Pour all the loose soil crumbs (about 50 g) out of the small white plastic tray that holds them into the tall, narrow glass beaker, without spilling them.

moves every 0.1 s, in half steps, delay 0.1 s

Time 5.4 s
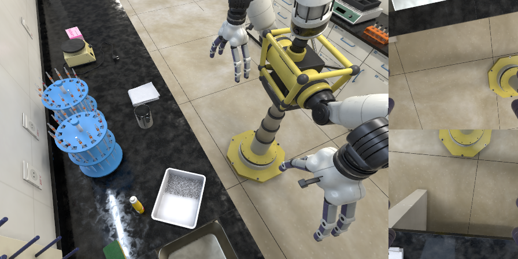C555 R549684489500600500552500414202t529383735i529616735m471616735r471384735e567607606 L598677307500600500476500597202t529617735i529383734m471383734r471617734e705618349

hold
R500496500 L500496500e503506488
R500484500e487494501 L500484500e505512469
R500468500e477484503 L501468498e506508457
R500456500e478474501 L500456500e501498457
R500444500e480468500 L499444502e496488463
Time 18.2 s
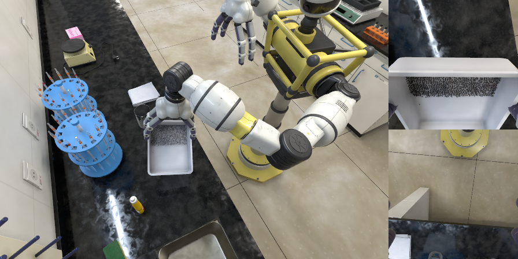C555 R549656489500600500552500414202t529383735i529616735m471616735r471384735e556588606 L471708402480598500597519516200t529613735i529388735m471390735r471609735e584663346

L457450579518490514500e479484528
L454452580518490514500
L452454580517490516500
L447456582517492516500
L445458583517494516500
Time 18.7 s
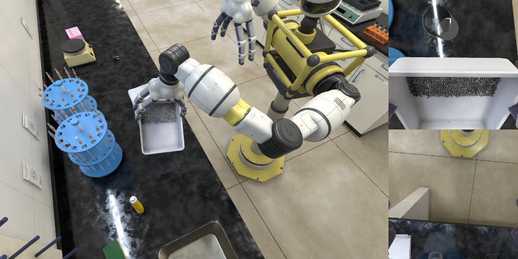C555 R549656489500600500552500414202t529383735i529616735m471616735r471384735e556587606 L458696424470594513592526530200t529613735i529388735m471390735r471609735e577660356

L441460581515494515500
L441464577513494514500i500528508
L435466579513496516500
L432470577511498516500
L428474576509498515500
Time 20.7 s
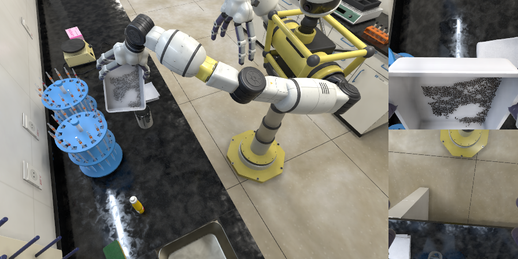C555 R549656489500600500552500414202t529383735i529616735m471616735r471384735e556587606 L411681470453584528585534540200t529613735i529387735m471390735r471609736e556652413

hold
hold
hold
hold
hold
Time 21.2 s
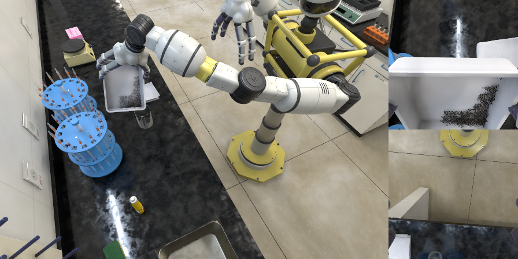C555 R549656489500600500552500414202t529383735i529616735m471616735r471384735e556587606 L411681470453583529585534540200t529613735i529387735m471390735r471609736e556652413

hold
hold
hold
hold
hold
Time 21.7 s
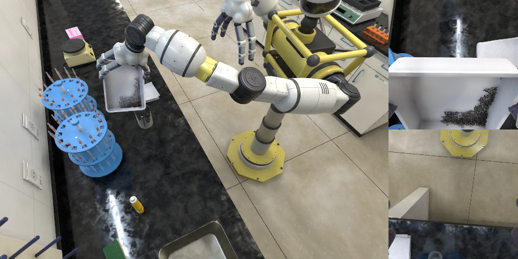C555 R549656489500600500552500414202t529383735i529616735m471616735r471384735e556587606 L411681470453583529585534540200t529613735i529387735m471390735r471609736e556652413

Li500527507m500538506
hold
hold
hold
hold
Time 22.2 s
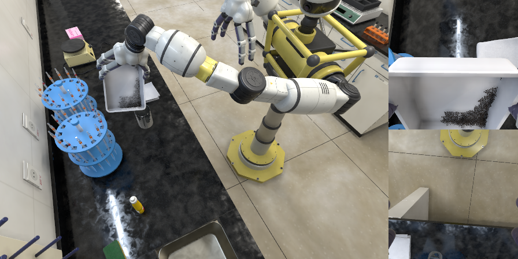C555 R549656489500600500552500414202t529383735i529616735m471616735r471384735e556587606 L411681470453583529585534540200t529613735i529388735m471390735r471609735e556652413

hold
hold
hold
hold
hold
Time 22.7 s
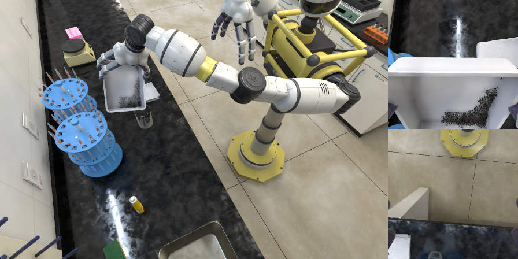C555 R549656489500600500552500414202t529383735i529616735m471616735r471384735e556587606 L411681470453583529585534540200t529613735i529388735m471390735r471609735e556652413

L501496498501500503500
L501492498505500504500
L501488494509500508500
L501486492515502511500
L501488492517502512500
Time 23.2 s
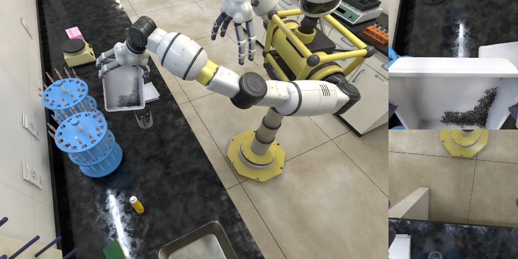C555 R549656489500600500552500414202t529383735i529616735m471616735r471384735e556587606 L411679470449580532583537542200t529613735i529388735m471390735r471609735e557654407

L501490494516502509500
L502492496512502507500
L503494497510502507500
L503496497508502506500
L503496493508502506500
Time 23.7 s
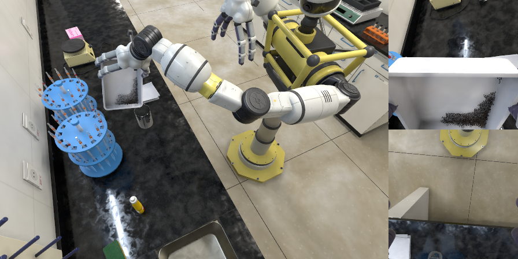C555 R549656489500600500552500414202t529383735i529616735m471616735r471384735e556587606 L411677469443571540580538546200t529613735i529388735m471391735r471609735e559661391

L504498495508502506500
L506500492508502506500
L505498493508502506500
L507498490508502506500
L508500491508502506500
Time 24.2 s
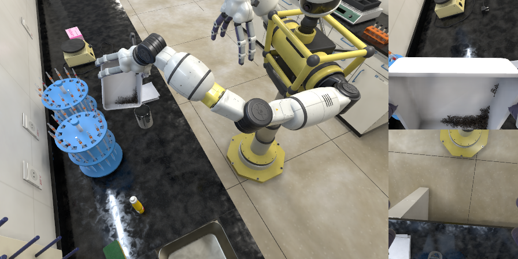C555 R549656489500600500552500414202t529383735i529616735m471616735r471384735e556587606 L412676467440565546579539548200t529613735i529388735m471391735r471609735e561667382

L510500487508502506500
L511498485510502507500
L514500482510502507500
L520502485509504508500
L524502489508504512500
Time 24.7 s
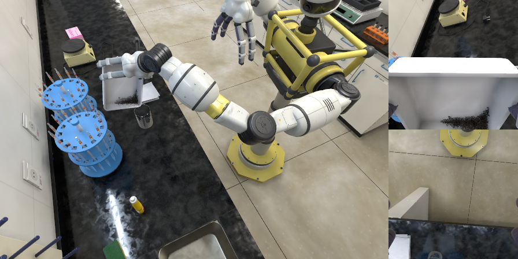C555 R549656489500600500552500414202t529383735i529616735m471616735r471384735e556588606 L415676464436558550577540550200t529613735i529388735m471391735r471609735e564673374

L533502495504504517500
L538500499502506520500
L541502500500506520500
L541506500502506520500
L543508501502506520500
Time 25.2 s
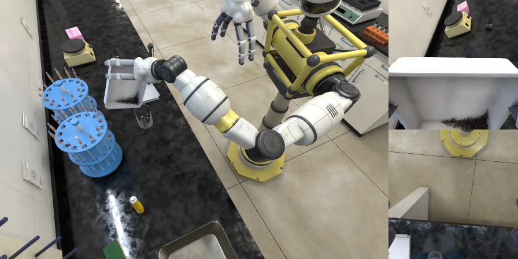C555 R549656489500600500552500414202t529383735i529616735m471616735r471384735e555588606 L424676463428545553569553549200t529613735i529388735m471391735r471609735e574684356

L544510499502506520500
L544510499501504522500i500525507m500539507r500465507
L541512500501504522500
L542516503501504522500
L540514502502504520500
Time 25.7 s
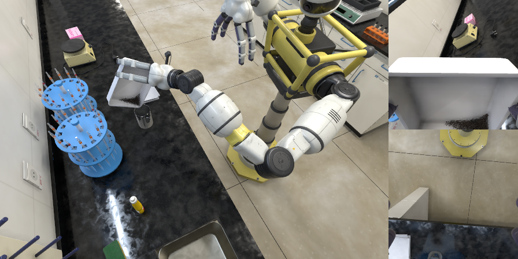C555 R549656489500600500552500414202t529383735i529616735m471616735r471384735e555588606 L435678464421529554558566548200t529613735i529388735m471391735r471609735e584696344

L540516502502504520500
L539518501501502522500
L533518495503502519500
L524514491507502514500
L517510481511502509500
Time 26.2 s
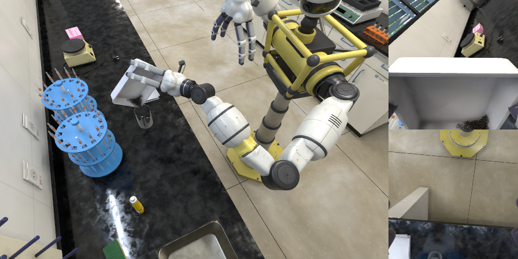C555 R549656489500600500552500414202t529383735i529616735m471616735r471384735e555588606 L444681462418514555546574549200t529613735i529388735m471391735r471609736e592709338

L513510480514504508500
L509506474515504506500
L507508473515502506500
L509510474515502506500
L509510474516502509500
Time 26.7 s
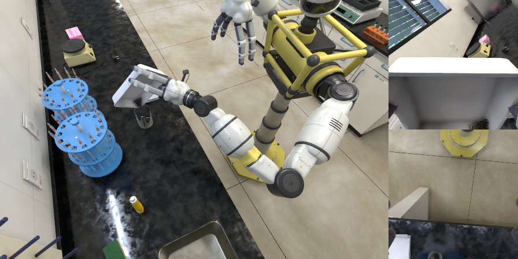C555 R549656489500600500552500414202t529383735i529616735m471616735r471384735e556588606 L447684457419503558544569557200t529613735i529388735m471391735r471609735e600719334

L511508470516502509500
L511514474514504508500
L513514475514502508500
L513516475515502511500
L515520476515500511500
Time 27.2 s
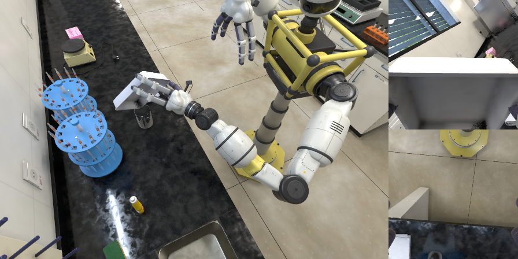C555 R549656489500600500552500414202t529383735i529616735m471616735r471384735e556588606 L451686450420490559541564565200t529613735i529388735m471391735r471609736e608728331

L514520478514500513500
L516522479516500513500
L517524477518502514500
L516530474518502514500
L516530472520502515500
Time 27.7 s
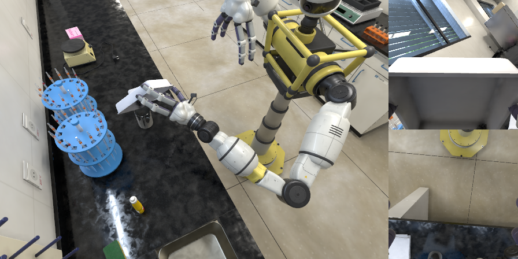C555 R549656489500600500552500414202t529383735i529616735m471616735r471384735e556588606 L455691443423473558535558573200t529613735i529388735m471391735r471609736e616741332

L516534472520500515500
L516536472521500516500
L516532474521500516500
L514520478520500515500
L509504484515500511500
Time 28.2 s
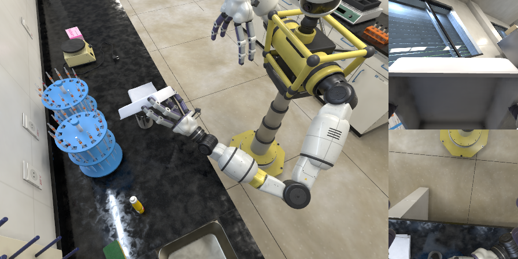C555 R549656489500600500552500414202t529383735i529616735m471616735r471384735e556588606 L460698435428455552529549582200t529613735i529388735m471391735r471609736e623754336

L503486493510500507500
L494476504505500504500
L491478511
L500500500
L510520487
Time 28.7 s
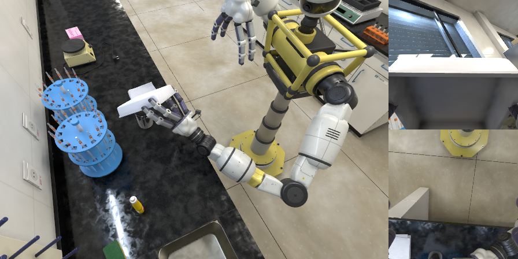C555 R549656489500600500552500414202t529383735i529616735m471616735r471384735e556587606 L459695436430450551528546584200t529613735i529388735m471391735r471609736e622755338

L505510493t501480506i500524507m500540507
L493482510
L493484512
L503506497
L507514488
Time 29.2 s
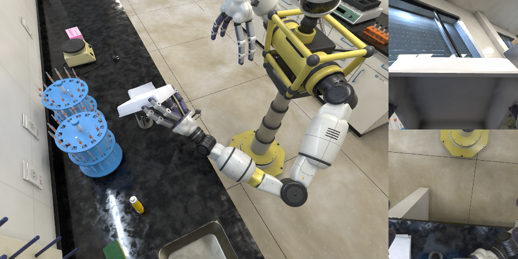C555 R549656490500600500552500414202t529383735i529616735m471616735r471384735e556587606 L459695436430450551528546584200t530613735i529387735m471391735r471609736e621755338

L503506493502500501500
hold
L499500502
hold
L500500500
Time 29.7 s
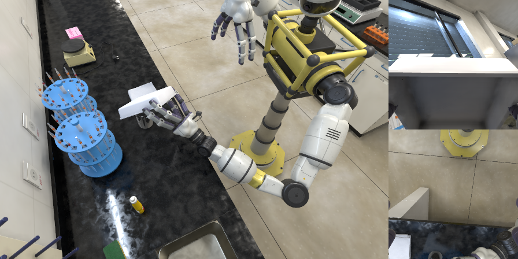C555 R549656489500600500552500414202t529383735i529616735m471616735r471384735e556587606 L460696434430450550528545585200t530613735i529387735m471391735r471609736e623756338

L502498501
L508490501498500499500
L517482501493500497500
L532464501484500491500
L546450498476500485500
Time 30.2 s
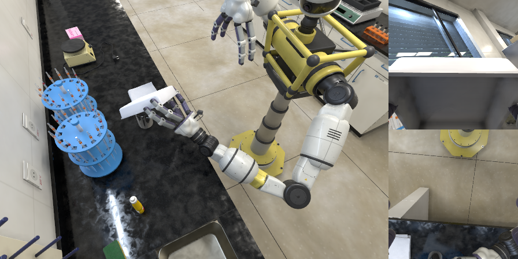C555 R549656489500600500552500414202t529383735i529616735m471616735r471384735e556588606 L463693434428455552529549582200t530613735i529387735m471391735r471609735e626753334

L552448496473502482500
L550454491471502481500
L543462490470502483500
L535470489474502484500
L526480490480504487500
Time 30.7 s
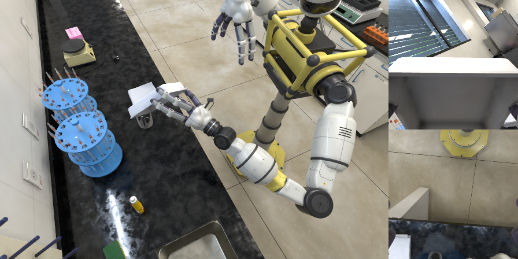C555 R549656489500600500552500414202t529383735i529616735m471616735r471384735e555587606 L475684433422481559538561570201t530613735i529387735m471391735r471609736e634730318

L523486488481504489500e521362450
L521488487481502489500
L522488490481502488500
L521488487478502486500e523376473
L521488481474502484500e521392481
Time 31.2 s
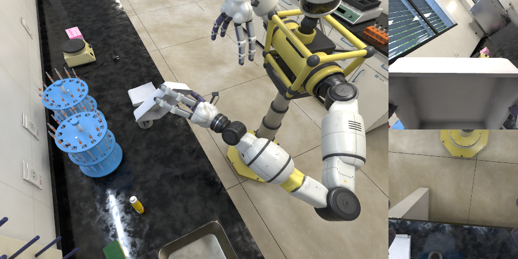C555 R549656489500600500552500414202t529383735i529616735m471616735r471384735e556588606 L480682429421499561545567559201t530613735i529387735m471391735r471609736e640702308

L525492478473502482500t499480506i500523507m500541507e521420487
L526492476469502480500
L525498467463502475500
L525506457456500470500
L523512447453500467500
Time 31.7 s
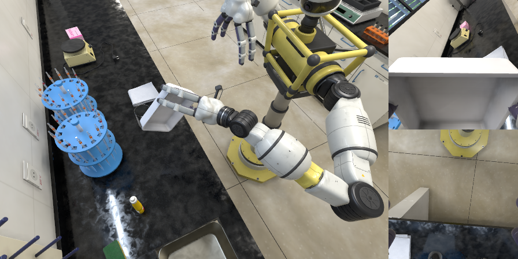C555 R549656489500600500552500414202t529383735i529616735m471616735r471384735e555587606 L486683422424527559557571541201t529613735i529387735m471391735r471609736e644688306

L521518442453500467500
L515528439453500467500
L510536437452500466500
L506542435452498466500e441444527
L503550432451498468500e439444530
